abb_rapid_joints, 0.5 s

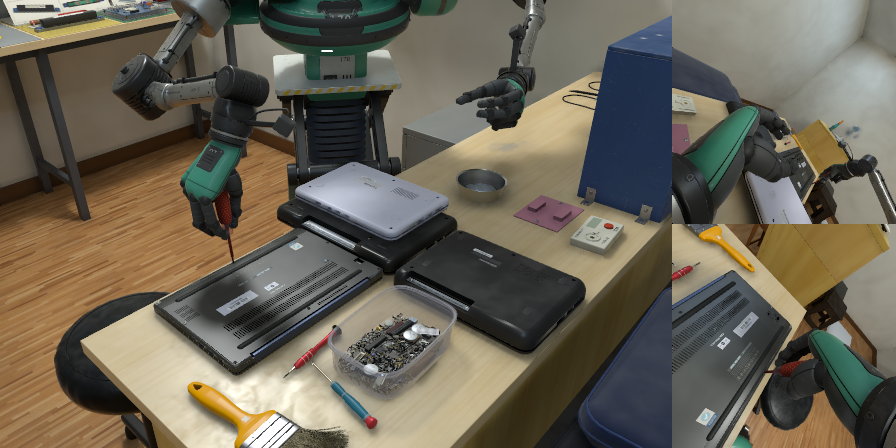R joints 49 38 -43 101 27 -106 79, 530 -236 89, -16 9 -98, 68 -71 -18, 9, tips 15 33 124, 23 58 125, 5 56 125, -10 43 56, -22 42 51. L joints -66 59 31 138 41 22 95, 363 211 207, 37 -93 -2, -93 -36 -3, 42, tips 15 -18 124, 23 -75 126, 6 -75 125, -10 -40 66, -21 -39 60. Torso joints 228. Base. Camera 1373 -137 584, -85 8 -51, 11 99 -2
T_ROB_R: MoveAbsJ [49.0,38.1,-42.8,101.2,26.8,-105.9,79.4], vmax, fine, tool0;
T_ROB_R: g_MoveTo 9.4;
T_ROB_R: Set_thumb [14.8,32.8,124.3];
T_ROB_R: Set_index [23.5,58.5,125.3];
T_ROB_R: Set_middle [5.4,55.9,124.8];
T_ROB_R: Set_ring [-9.8,43.5,55.8];
T_ROB_R: Set_little [-21.6,42.3,50.5];
T_ROB_L: MoveAbsJ [-66.1,58.6,31.2,137.5,41.1,22.2,94.8], vmax, fine, tool0;
T_ROB_L: g_MoveTo 41.8;
T_ROB_L: Set_thumb [14.5,-18.1,124.5];
T_ROB_L: Set_index [23.2,-74.8,125.6];
T_ROB_L: Set_middle [5.9,-74.9,125.4];
T_ROB_L: Set_ring [-10.2,-40.4,66.1];
T_ROB_L: Set_little [-21.4,-38.8,59.6];
Set_torso [228.1];
Set_base [0.0,0.0,0.0];

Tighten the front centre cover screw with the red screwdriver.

T_ROB_R: MoveAbsJ [48.2,43.7,-42.4,105.5,32.8,-96.0,61.4], vmax, fine, tool0;
T_ROB_R: g_MoveTo 0.6;
T_ROB_R: Set_thumb [16.5,48.8,119.2];
T_ROB_R: Set_index [21.8,49.0,122.1];
T_ROB_R: Set_middle [5.5,52.5,123.8];
T_ROB_R: Set_ring [-9.9,43.6,55.7];
T_ROB_R: Set_little [-21.2,42.4,50.5];
T_ROB_L: MoveAbsJ [-66.2,58.5,31.3,137.6,41.1,22.1,94.7], vmax, fine, tool0;
T_ROB_L: g_MoveTo 42.0;
T_ROB_L: Set_thumb [14.6,-18.2,124.5];
T_ROB_L: Set_index [23.2,-74.9,125.5];
T_ROB_L: Set_middle [5.9,-75.0,125.4];
T_ROB_L: Set_ring [-10.2,-40.5,65.6];
T_ROB_L: Set_little [-21.1,-38.8,59.6];
